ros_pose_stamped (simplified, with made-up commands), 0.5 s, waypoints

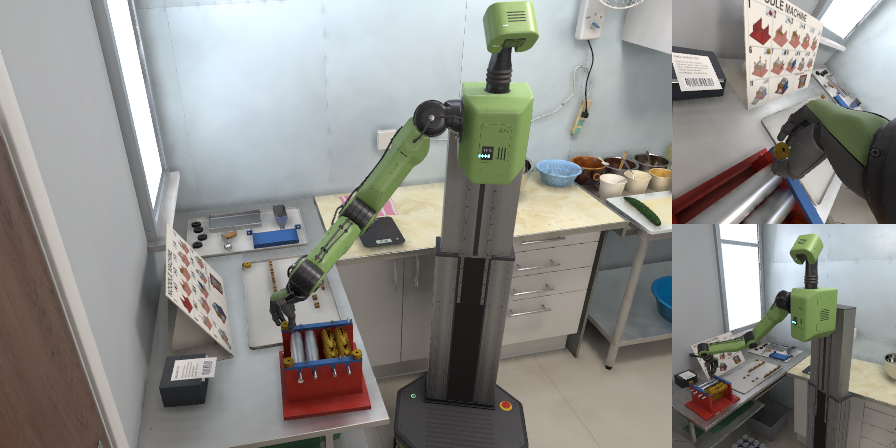R 421 -535 999, 3 3 -100, -64 -77 -4, 32, tips 15 23 124, 24 70 126, 6 70 125, -10 40 66. Base. Camera 1554 -162 1973, -86 -17 -49, -17 98 -3
pose: {position: {x: 0.4211, y: -0.5355, z: 0.9991}, orientation: {x: -0.941, y: 0.339, z: -0.008, w: 0.020}}
gripper: {position: 0.0323}
thumb: {thumb_x: 0.0149, thumb_y: 0.0230, thumb_z: 0.1244}
index: {index_x: 0.0235, index_y: 0.0702, index_z: 0.1256}
middle: {middle_x: 0.0059, middle_y: 0.0702, middle_z: 0.1251}
ring: {ring_x: -0.0098, ring_y: 0.0403, ring_z: 0.0659}
base: {forward: 0.0000, left: 0.0000, turn_left: 0.000}

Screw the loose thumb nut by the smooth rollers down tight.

pose: {position: {x: 0.4202, y: -0.5347, z: 0.9998}, orientation: {x: -0.999, y: 0.049, z: 0.001, w: -0.006}}
gripper: {position: 0.0302}
thumb: {thumb_x: 0.0150, thumb_y: 0.0256, thumb_z: 0.1244}
index: {index_x: 0.0235, index_y: 0.0677, index_z: 0.1257}
middle: {middle_x: 0.0059, middle_y: 0.0683, middle_z: 0.1251}
ring: {ring_x: -0.0098, ring_y: 0.0397, ring_z: 0.0653}
